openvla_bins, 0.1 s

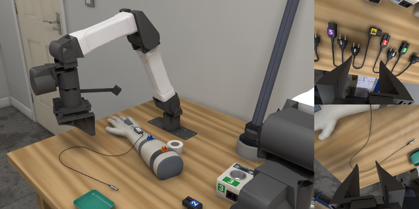R -200 73 945, 3 91 41, 43 36 -83, 48. L 214 247 511, 6 90 42, 70 26 -66, 75. Camera 543, -1 -92 -40

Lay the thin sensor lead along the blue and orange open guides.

126 130 137 129 150 137 131 128 128 128 128 128 128 255
